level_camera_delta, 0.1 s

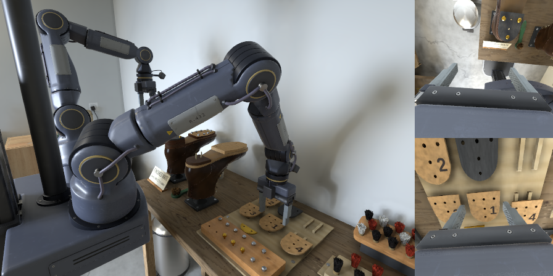R 215 433 623, 0 100 0, 62 0 -78, 79. L -270 133 977, 0 100 0, 63 0 -78, 110. Base. Camera 473, 0 27 96, 100 0 0

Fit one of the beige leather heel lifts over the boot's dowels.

R500515500500500500500 B500500500
